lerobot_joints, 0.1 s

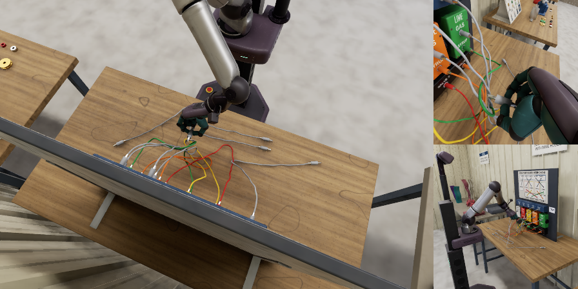R joints 24 45 60 107 95 -82 -13, 550 40 212, 41 2 -91, 4 -100 0, 2, tips 18 34 106, 19 57 108, 6 45 63, -10 42 56, -22 42 51. Torso joints 700. Base. Camera 837 254 998, -34 -14 -93, -39 92 0
{"j1.pos": 23.8, "j2.pos": 44.6, "j3.pos": 60.2, "j4.pos": 106.8, "j5.pos": 95.2, "j6.pos": -81.9, "j7.pos": -13.2, "grip.pos": 2, "thumb_x.pos": 17.7, "thumb_y.pos": 34.4, "thumb_z.pos": 105.9, "index_x.pos": 18.7, "index_y.pos": 57.3, "index_z.pos": 107.8, "middle_x.pos": 6.4, "middle_y.pos": 45.0, "middle_z.pos": 63.1, "ring_x.pos": -10.0, "ring_y.pos": 42.0, "ring_z.pos": 56.4, "little_x.pos": -21.9, "little_y.pos": 41.9, "little_z.pos": 51.1, "t1.pos": 700.2, "forward.pos": 0.0, "left.pos": 0.0, "turn_left.pos": 0.0}

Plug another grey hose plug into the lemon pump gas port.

{"j1.pos": 14.2, "j2.pos": 51.1, "j3.pos": 57.2, "j4.pos": 92.1, "j5.pos": 95.3, "j6.pos": -87.1, "j7.pos": -16.3, "grip.pos": 0, "thumb_x.pos": 20.5, "thumb_y.pos": 55.1, "thumb_z.pos": 93.7, "index_x.pos": 23.1, "index_y.pos": 38.2, "index_z.pos": 94.5, "middle_x.pos": 6.4, "middle_y.pos": 44.9, "middle_z.pos": 63.2, "ring_x.pos": -10.5, "ring_y.pos": 41.5, "ring_z.pos": 57.0, "little_x.pos": -21.3, "little_y.pos": 41.3, "little_z.pos": 51.5, "t1.pos": 699.9, "forward.pos": -0.1, "left.pos": 0.0, "turn_left.pos": 0.0}
